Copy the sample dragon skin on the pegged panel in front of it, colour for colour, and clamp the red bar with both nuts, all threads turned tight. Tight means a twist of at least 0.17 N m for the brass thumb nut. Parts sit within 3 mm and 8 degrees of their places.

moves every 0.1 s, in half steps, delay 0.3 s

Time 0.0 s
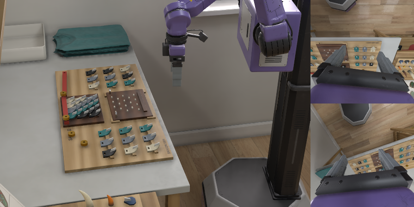C531 R532684723500600500502500400094e563631801 L516708632500600500502500400094e583623672

hold
B500500504
B500500514
B500500528
L502500496 B500500542
R502500496 B500500554
R502500496 B500500564
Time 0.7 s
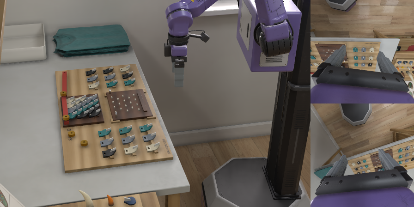C531 R533684718500600500508500400094e561631799 L521708627500600500508500400094e586623671

L503500498 B500500570
B500500575
B500500577
B500500576
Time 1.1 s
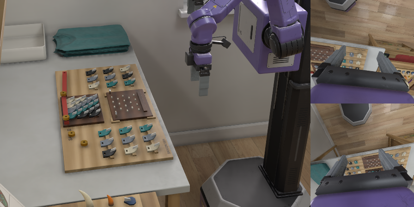C531 R537684704500600500524500403094e550631787 L541708612500600500524500403094e598623666

B500500571
B500500565
B500500556
B500500545
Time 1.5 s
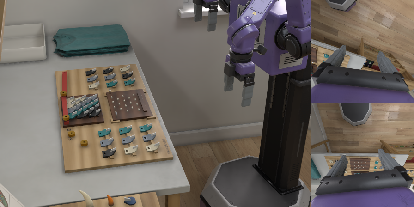C531 R547684684500600500547500412094e541631770 L573708596500600500547500412094e614622662

L497500502 B500500532
B500500518
R497500502 B503500506
L497498502 B512500500
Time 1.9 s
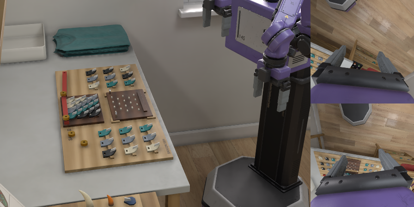C531 R554684676500600500556500417094e536631758 L590708591500600500557500418094e624622662

B525500499
B539500500
L491506494 B551500501
B559500501
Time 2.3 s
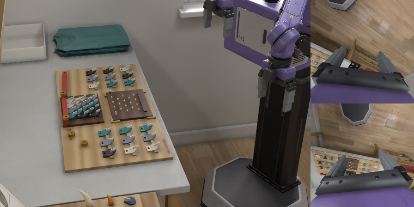C531 R549683672500600500557500418094e532631755 L586707588499600500557500418094e620623659

B562500501
B562500501
B558500501
B550500501
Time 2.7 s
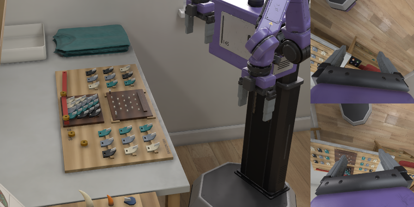C531 R528684657500600500558500418094e513631741 L565708573500600500558500418094e601623645

B539500501
B527500501
hold
B503500492
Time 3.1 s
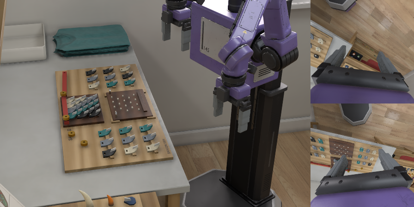C531 R511684645501600500558500418094e495631728 L548709561500600500558500418094e584623633

B500500477
B501500460
R492502502 L491500501 B501500446
B502500436
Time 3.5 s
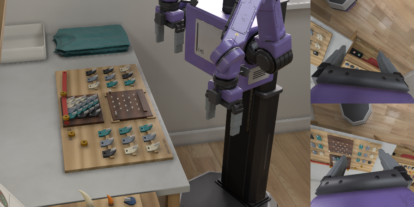C531 R510684646500600500556500417094e493631728 L545708561500600500556500417094e579623631

B502500430
B502500430
B502500434
L500500500 B502500443
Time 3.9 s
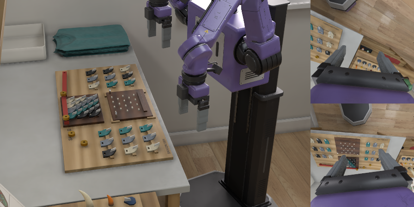C531 R499684659500600500540500408094e498631743 L518708569500600500540500408094e566623631

B501500456
B501500472
R503498498 L505500497
hold
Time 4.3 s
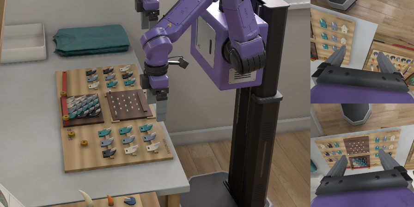C531 R491684674500600500523500403094e505631756 L494708582500600500523500403094e553623634

R502500496
R501500497 L502500499
hold
hold
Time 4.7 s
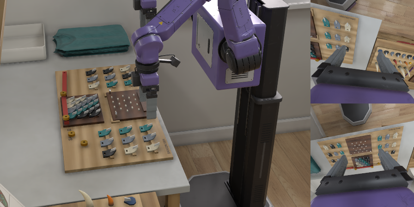C531 R492684674500600500522500402094e506631757 L493708582500600500522500402094e551623635

hold
hold
hold
R497500499498502501500
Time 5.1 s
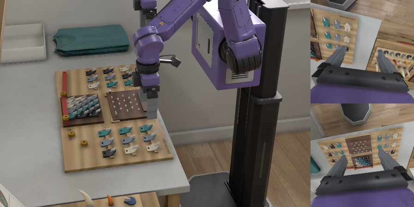C531 R492684674500600500522500402094e506631756 L493708582500600500522500403094e551623635

R490502499498506504500
R479506496496510509500
R466510495494516513500
R455512492492522517500
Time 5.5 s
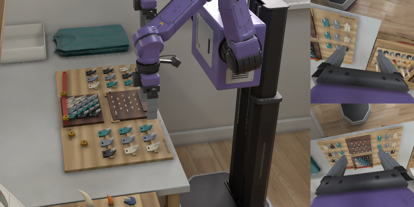C531 R491684674499600499520499402094e506631757 L493708582500600500522500403094e551623635

R443514491486528520500
R433514487484532524500
R425514485479536527500e487508510
R419512482473540528500
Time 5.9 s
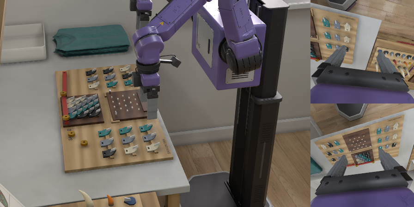C531 R482686672488599494507495400094e506631757 L493708582500600500522500403094e551623635

R413512481467542530500
R408508479461544529500
R408504477456542527500
R409498474450540526500
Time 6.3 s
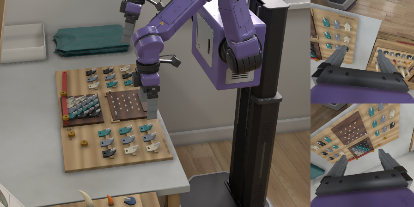C531 R468689669469594484485478404094e504632759 L493708582500600500522500403094e551623635

R413494469445536525500
R416488467439532523500e491508520
R422482465435522521500e492508521
R430474466433512520500e494506525
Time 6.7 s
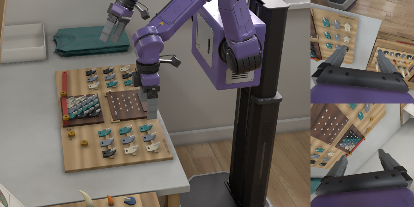C531 R452689664450580467468448421094e501634762 L493708582500600500522500403094e551623635

R441466466433496520500e496506528
R457462468440480520500e501504528
R478466476453464522500e504502530
R500480488470450521500e509498530
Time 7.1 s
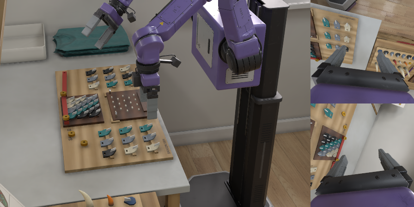C531 R439684658439555443473418450094e500635766 L493708582500600500522500403094e551622635

R521502504491440520500e512496530
R536532525509436515500e513496529
R546562549527436509500e513496529
R547588577542440503500e516494526
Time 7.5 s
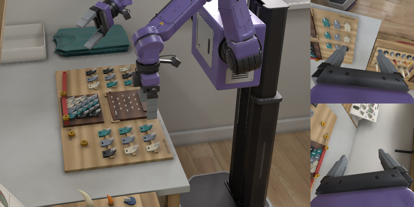C531 R439681655451538421493408460094e501635770 L493708582500600500522500403094e551623635

R546608606556448496500e517494525
R538618631565458491500e516494523
R529620651571466489500e517494520
R520612666574476487500e515496517
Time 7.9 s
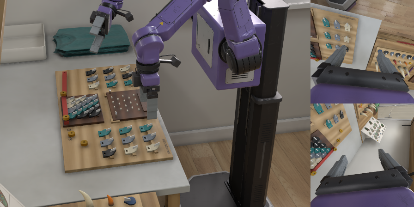C531 R448697669482557420516421440094e504635776 L493708582500600500522500403094e551623635

R512600673575482489500e514496515
R504582676574490490500e513496513
R499564670569494493500e511496510
R496546657563498496500e510496508
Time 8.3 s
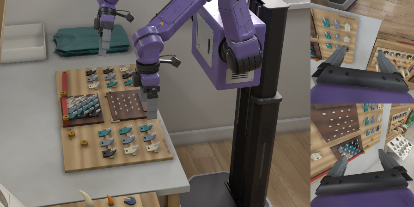C531 R451714694496584445522447418094e506634780 L493708582500600500522500403094e551623635

R494532640557500498500e509498506
R494520616548502498500e507498503
R494512590538502500500e506498501
R495506564526502500500e503498501
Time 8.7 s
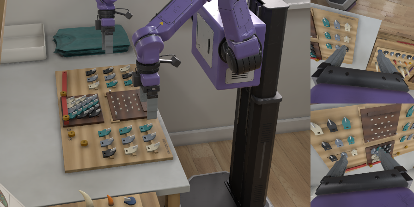C531 R451724723500598481522481404094e508634783 L493708582500600500522500403094e551623635

R497504537516502499500e502498499
R499502517
hold
hold
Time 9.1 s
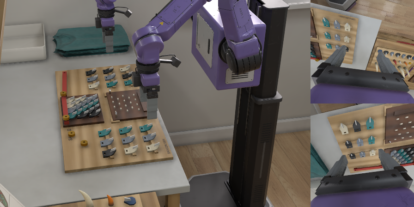C531 R450726736500600499521499402094e509634783 L493708582500600500522500403094e552623635

R501516509501498497460 L490514506501500497460
R500532519501498494460 L478532514500502493460
R498546527503500489464 L458556523503504489460
R493548528502500487500 L444574532502504487485
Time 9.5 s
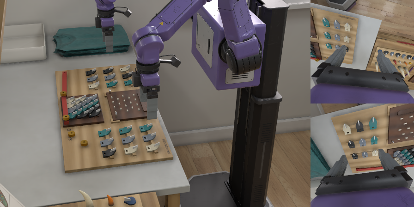C531 R450726737501600500521500402082e509634783 L493708582500600500522500403092e551623635

R496550528503500486500 L437588534503504486500
R498548527503500486500 L434592538503504486500
R501548528503500486500 L434592538503504486500
R498546527504500483500 L434592538503504486500
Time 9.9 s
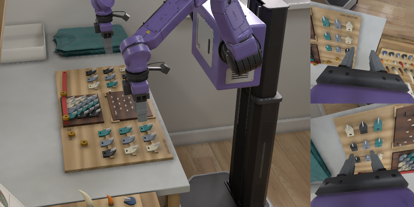C531 R449736742509600502521500402046e504637784 L483722588509600501520500402046e539628633

R499548529504498483500e464534503 L434592538502504485500
R498548527504498483500 L434592538502504485500
R500550526503500486500 L438590536503504486500
R499550524504500488500 L444586532503502489500
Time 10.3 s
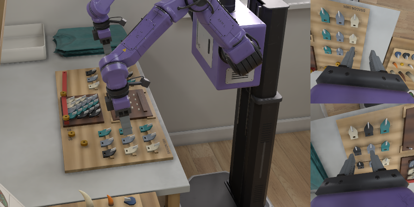C531 R449743746517598504522500402046e498642783 L473736594518598503518500402046e524639630

R501546521503500489500 L460572522501502490500
R499540514501500490500 L476554515502502492500
R502528508500500493500 L490530506501502494500
hold
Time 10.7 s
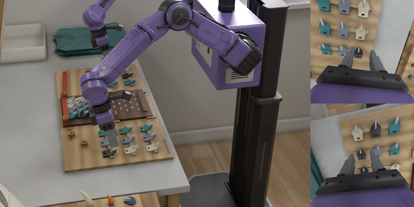C531 R449752751525597506522500402046e492648783 L463752599527596504516500401046e512653629

L500502500
hold
hold
R498510501501500502480
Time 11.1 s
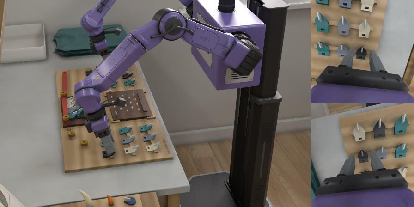C531 R449755752529596506522500402046e490651782 L462756600529596505515500401046e510658628

R497520499501502502472
R500522500
R499518498
R500512500
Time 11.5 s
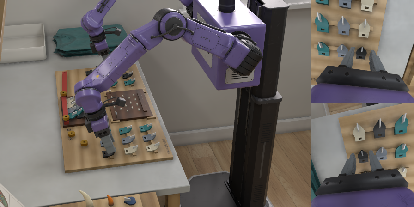C531 R449757752528596506522500402018e489651782 L462756600529596505515500401046e510658628

R500508500
hold
R500500500500500500497
R500500500500500500497
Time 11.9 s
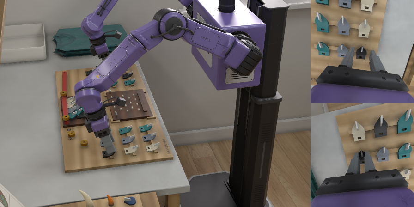C531 R449760752528596506521500402018e488652781 L462756600529596504515500401046e510658628

hold
R500500500500500500485
hold
hold
